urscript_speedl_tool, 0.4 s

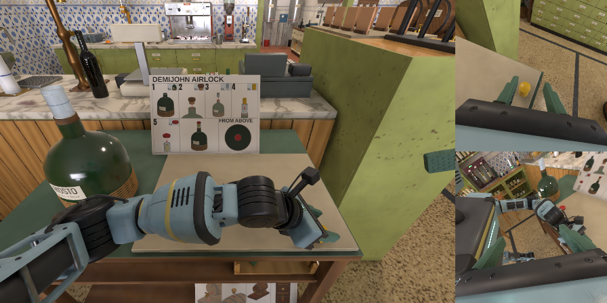R 204 121 109, -88 43 19, 30 19 94, 110. L 214 395 269, 79 59 19, 23 0 -97, 51. Head 15 36. Camera 479, 0 59 81, 100 0 0

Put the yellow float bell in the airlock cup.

speedl(in_tool([0.000, 0.000, 0.000, 0.00, 0.00, 0.00]), a=5) # right
rq_move(0) # right
speedl(in_tool([-0.014, -0.012, 0.021, 0.00, 0.00, 0.00]), a=5) # left
rq_move(137) # left
set_head([0.00, 0.00])
